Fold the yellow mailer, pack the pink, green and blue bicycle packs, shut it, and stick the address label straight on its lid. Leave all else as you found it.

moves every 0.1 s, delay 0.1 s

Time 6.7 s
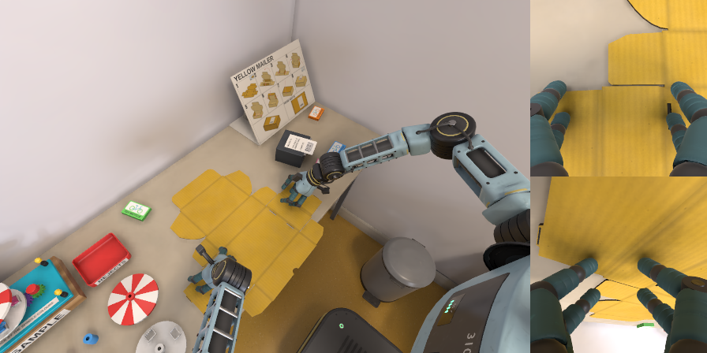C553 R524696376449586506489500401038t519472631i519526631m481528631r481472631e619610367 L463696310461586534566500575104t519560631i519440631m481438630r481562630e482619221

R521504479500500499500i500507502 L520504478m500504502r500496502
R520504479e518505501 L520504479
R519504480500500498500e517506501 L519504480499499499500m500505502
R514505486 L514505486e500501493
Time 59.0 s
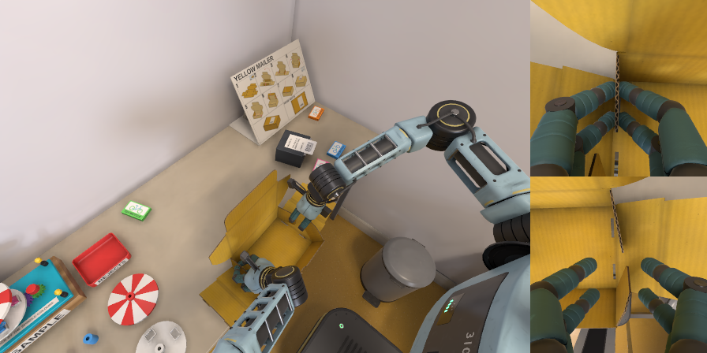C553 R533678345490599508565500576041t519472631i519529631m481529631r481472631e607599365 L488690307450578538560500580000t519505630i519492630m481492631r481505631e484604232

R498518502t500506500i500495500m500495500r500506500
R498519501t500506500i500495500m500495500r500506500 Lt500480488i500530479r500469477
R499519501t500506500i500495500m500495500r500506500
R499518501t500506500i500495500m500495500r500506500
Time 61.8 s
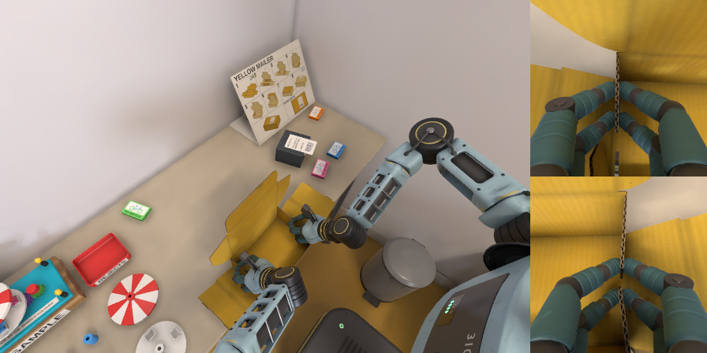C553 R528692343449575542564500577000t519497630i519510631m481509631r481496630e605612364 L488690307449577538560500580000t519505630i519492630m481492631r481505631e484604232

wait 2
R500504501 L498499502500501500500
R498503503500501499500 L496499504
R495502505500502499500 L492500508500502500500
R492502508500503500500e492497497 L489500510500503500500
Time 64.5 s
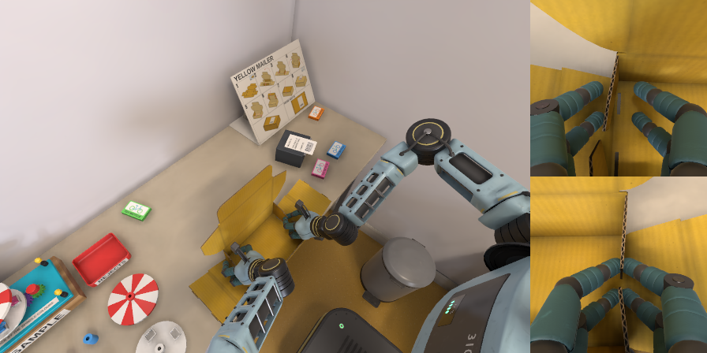C553 R524692347451575544567500574000t519497630i519509630m481509631r481496630e602611363 L482690313451577540564500577029t519522631i519477631m481477631r481523631e485604233

L508481494501500499500
L510471491502501496500
L507464490503502492500e496477472
L504458490505503487500e496476461
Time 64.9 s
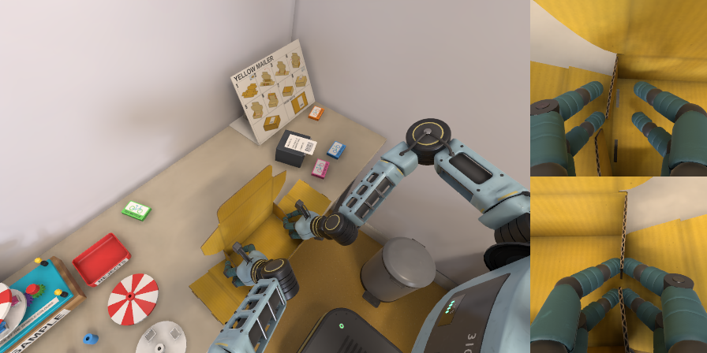C553 R524692347451575544567500574000t519497630i519509630m481509631r481496630e602611363 L484683311453578542564497577029t519522631i519477631m481477631r481523631e484601230

L500457491506504484500e498477456
L498462491506504483500
L495473488506504484500
Rm499469478 L490488480506504484500
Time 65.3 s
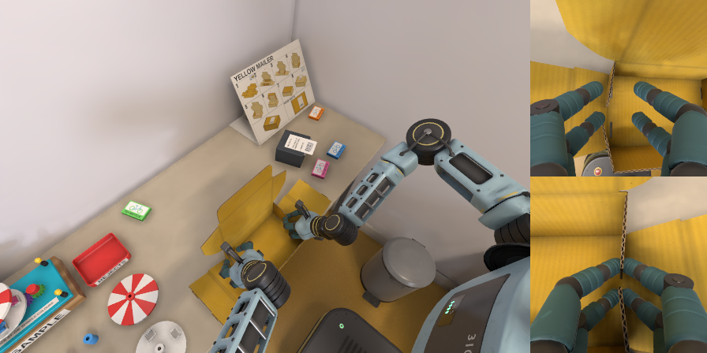C553 R524692347451575544567500574000t519497630i519509630m481509631r481496630e602611363 L485669307470582549566481573029t519522631i519477631m481477631r481523631e482593215

L485502470507505483500
L480511462508505481500e506526439
L478515457508505480500
L476517455508505480500
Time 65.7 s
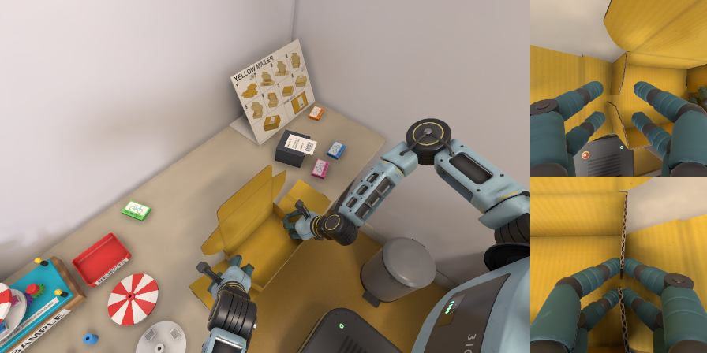C553 R524692347451575544567500574000t519497630i519509630m481509631r481496630e602611363 L481669299488582555564464568029t519522631i519477631m481477631r481523631e483597197

L476517456508505480500
L477516457509505480500
L479515460508505481500
L484515467507504483500
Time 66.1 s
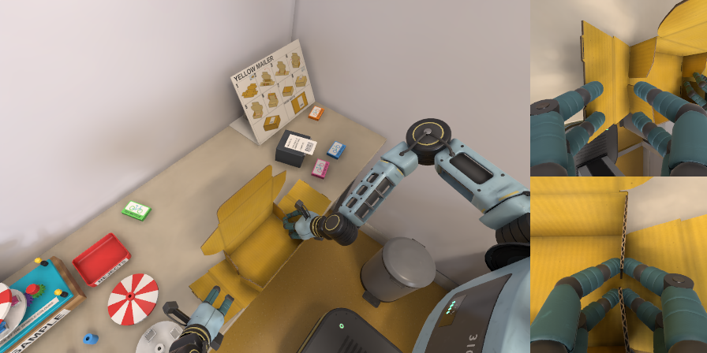C553 R524692347451575544567500574000t519497630i519509630m481509631r481496630e602611363 L472675281514576563555441559029t519522631i519477631m481477631r481523631e488606181

L491514478506504487500
L502516495504502492500
Rt501519489i499468479m499468478r499530479 L511518510
L517518519
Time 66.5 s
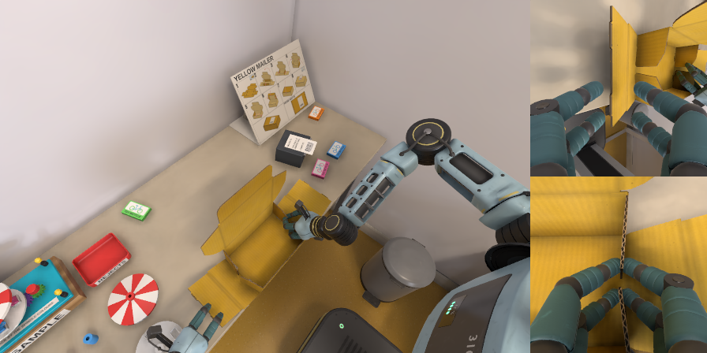C553 R524692347451575544567500574000t519497630i519509630m481509631r481496630e602611363 L469681275527569567547429553029t519522631i519477631m481477631r481523631e489610178

L518515521
L517502520
L517487519
L517474520
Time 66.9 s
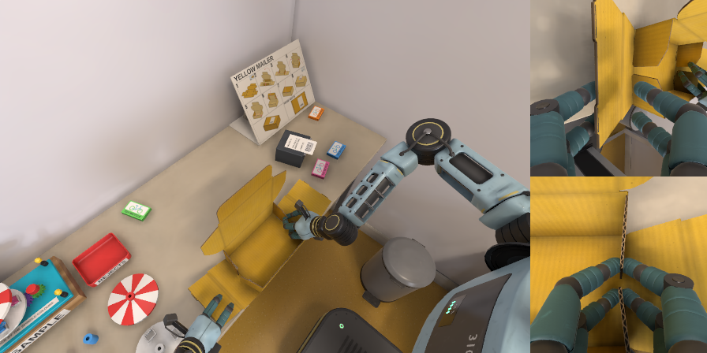C553 R524692347451575544567500574000t519497630i519509630m481508631r481496630e602611363 L475684281527569567547429553029t519522631i519477631m481477631r481523631e487611182

Re499502500 L519467522e497485505
L523467526497501503500
L526470530494501505500
L528475533
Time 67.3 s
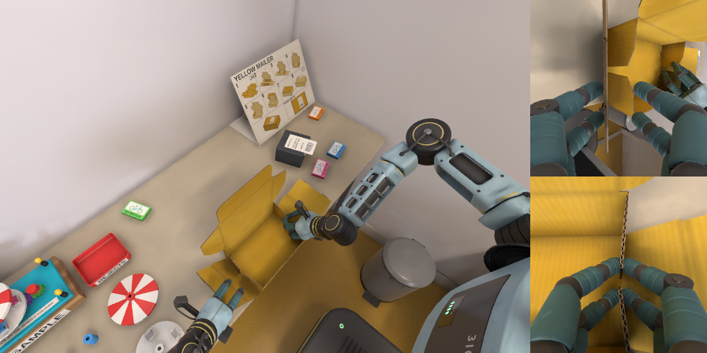C553 R524692347451575544567500574000t519497630i519509630m481508631r481496630e602611363 L482674289526570566548431554029t519522631i519477631m481477631r481523631e486607184

L529480534498500501500
L528485533503500497500
L525489530507500493500
L518494526511502488500
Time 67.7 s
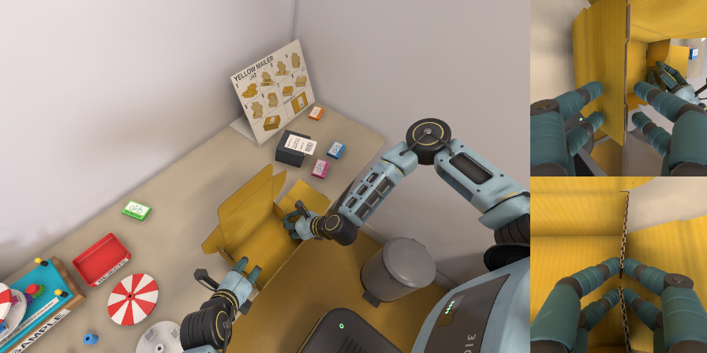C553 R524692347451575544567500574000t519497630i519509630m481508631r481496630e602611363 L491667299525573564550433556029t519522631i519477631m481476631r481523631e484601193

L510498521513504485500m500502499
L503502516514505483500
L498504512514505483500m500505499
L494507509513506484500m500506499
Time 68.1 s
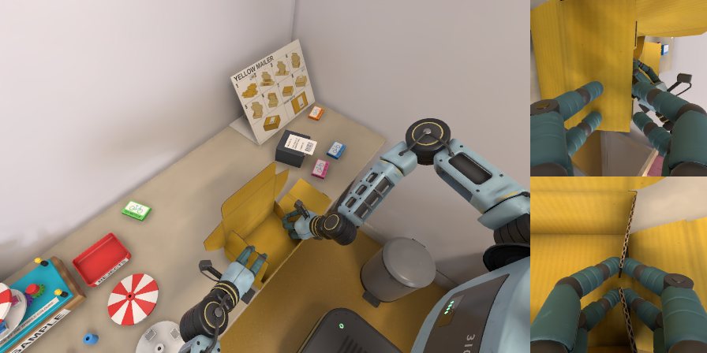C553 R523692347451575544567500574000t520497631i519509630m481509631r481496630e602611363 L495666307538559571540420545029t519522631i519477631m481474631r481524631e482609196

L491511505511506487500m500506500r500499500
L487517500506505492500
L485521495500505497500
L488518494493503504500m500498501
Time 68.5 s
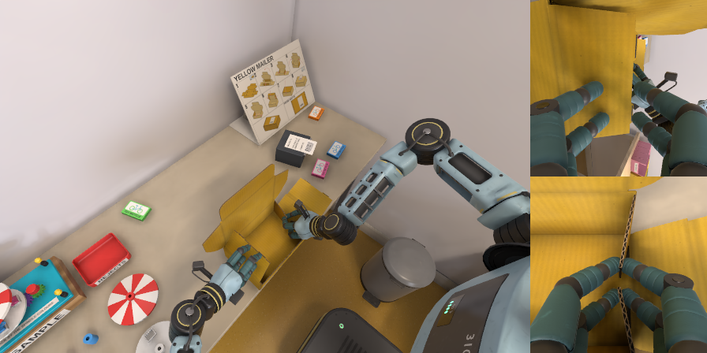C553 R523692347451575544567500574000t520497631i519509630m481509631r481496630e602611363 L493669309552543574528410532029t519522631i519477631m481482630r481523631e483619199

Rt499520489m500468477 L492511494488502509500m500495502
L495507494486500513500m500493502
L494506493486499514500e496476505
L493509491488499511500
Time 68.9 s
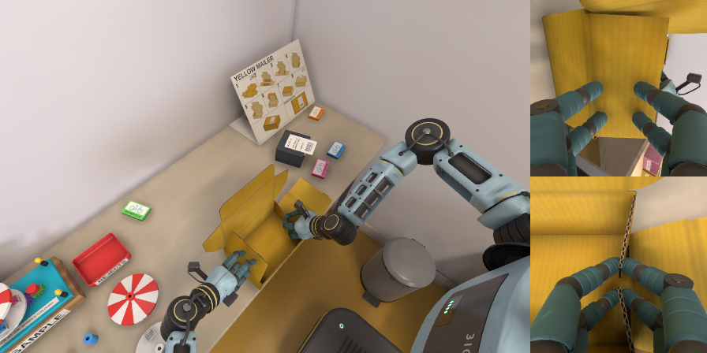C553 R524692347451575544567500574000t519496631i519509630m481509631r481496630e602611363 L488674306549556566538418542029t519522631i519477631m481479631r481523631e482617201

L492513490492499507500m500499500
L493517491497500503500
L494519493501500500500
L495519494
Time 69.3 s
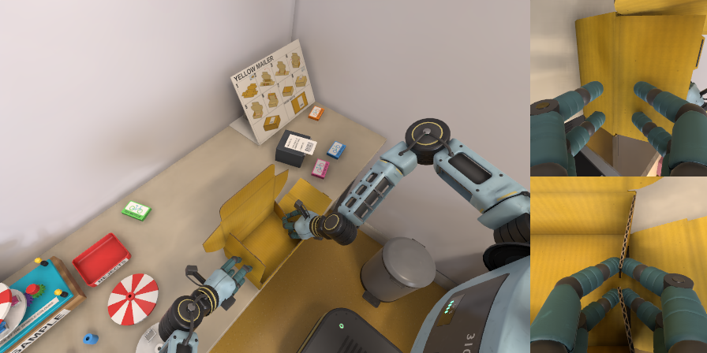C553 R524692347451575544567500574000t519496631i519509630m481509631r481496630e602611363 L486678303544565562543424549029t519522631i519477631m481478631r481523631e482613201

L496516495
L498510497
L500505499
hold
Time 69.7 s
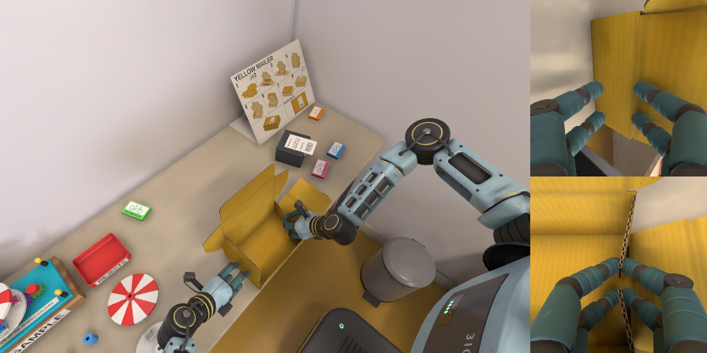C553 R523692347451575544567500574000t519496631i519509630m481509631r481496630e602611363 L484684301545564563543423548029t519522631i519477631m481478631r481522631e482617201

hold
hold
Lr500501500
hold
hold
L502500501r500502500
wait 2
Rt499520487i500470480m500468476
Lr500502501
L502499502
L506499508497500503500
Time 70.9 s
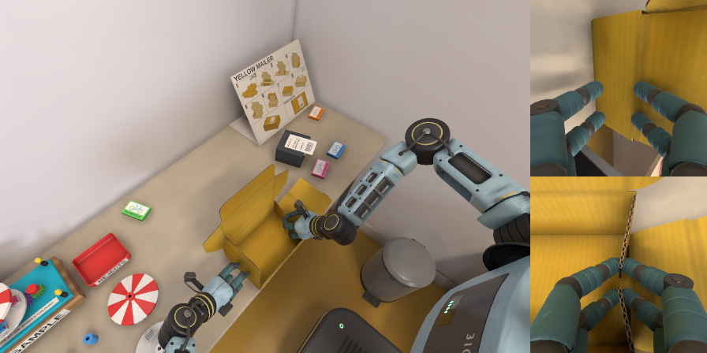C553 R523692347451575544567500574000t519496631i519509630m481509631r481496630e602611363 L484684301545564563543423548029t519522631i519477631m481478631r481522631e482617201

L511500515493500507500r500502501
L514501519490499511500r500503501
L515503520489498514500
Rt499520489m500466476r500528481 L513505516488496517500r500505502
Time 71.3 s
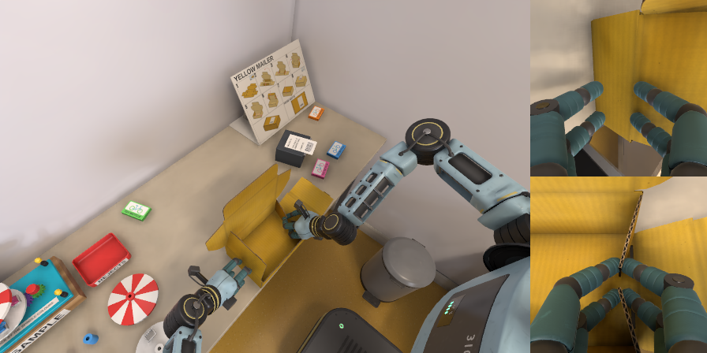C553 R524693348452575544567500574000t519496630i519509630m481510631r481497630e602611363 L486683304541570559547429552029t519522631i519477631m481478631r481520630e481614205

R499502498 L511508512488495519500r500507504
L508510508489494521500r500511505e502464531
L506512507490494522500r500514507e504468533
L505516507492493522500r500517508e505475533
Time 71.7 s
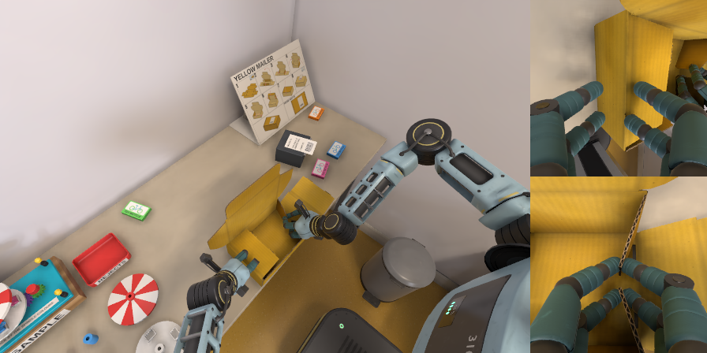C553 R524693348452576544567500574000t520496631i519509630m481510631r481497630e602611363 L489683307523583550558447562029t519522631i519477631m481478631r481514626e481603212

L504521507494493523500r500520510e505485533
L503526508496493523500r500523511e504498531
R498502502500500500500 L498502502500500500500m500499500r500527513
L497502501500501496500t500501500r500527514
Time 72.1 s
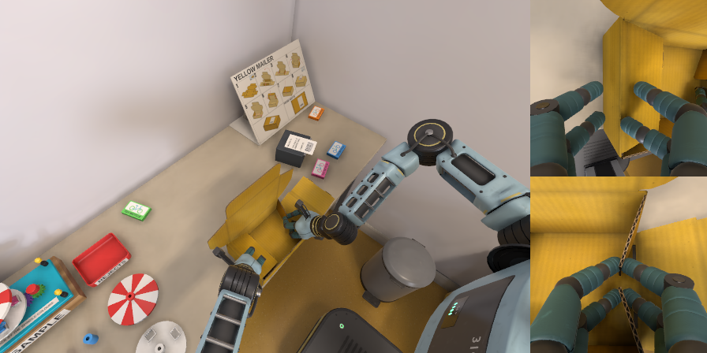C553 R524693348451575544567500574000t520496631i519509630m481510631r481497630e602611363 L490682308498589546565466568029t519522631i519477631m481478631r481509621e483594219

Lr500530513
Rt498520487m500466475r500527482 L499505504501499502500r500529509
L500506505r500530507
Lr500531506
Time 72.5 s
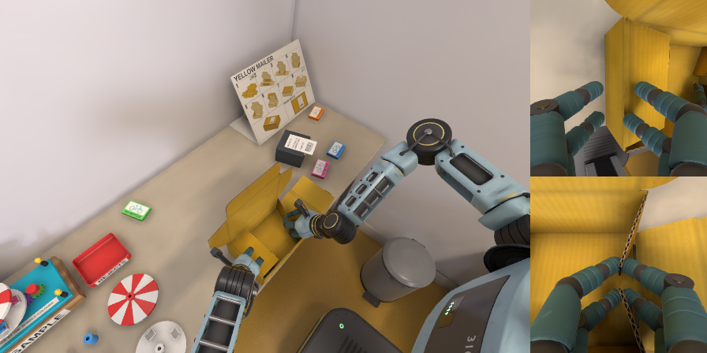C553 R524693348452576545568499574000t520496631i519509630m481510631r481497630e602611363 L489681308504589546564463567030t519523631i519477631m481477632r481513628e483594217

Lr500533505
Lr500535505
R499504499 Lr500536504
R499505499 L501506506r500537504
R499507499 L503505509r500539503e499506507
R499508499 L505505512r500540503e499508509
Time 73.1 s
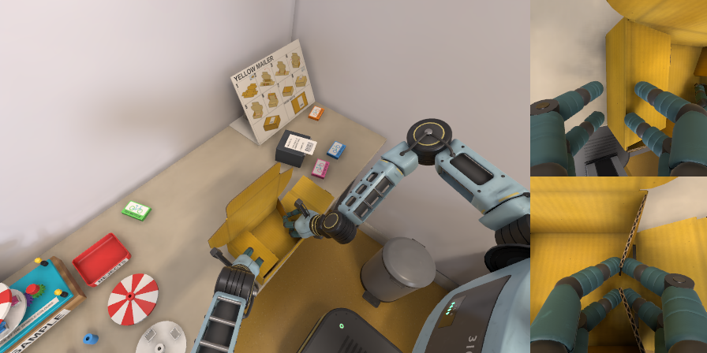C553 R524693349452576545568499574000t520497631i519510630m481510630r481497630e602611363 L489681307503589546564463567030t519523631i519477631m481477632r481514629e483594217

Rr500526483 L506508515501498501500r500541503e499511511
R499508499t499521486m500468479r500529479 L506511516r500544503e499513512
L507515516501497500500r500547503e499515512
L506518515r500550505e500513514
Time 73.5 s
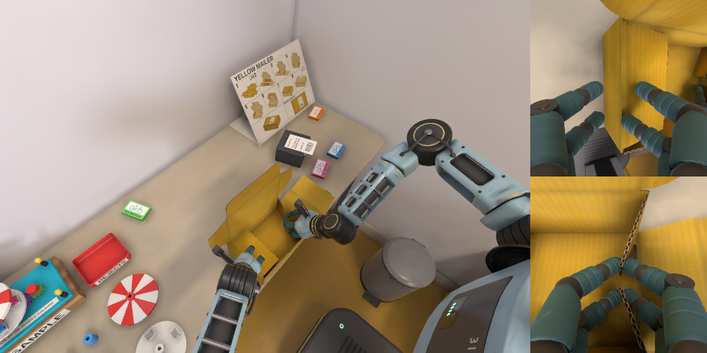C553 R524693349452575545568499574000t520497630i519510630m481511630r481498629e602611363 L490681309503589546565463567030t519523631i519477631m481477632r481509626e482596218

Lr500553505e500511511
Lr500557506
hold
Lr500560507
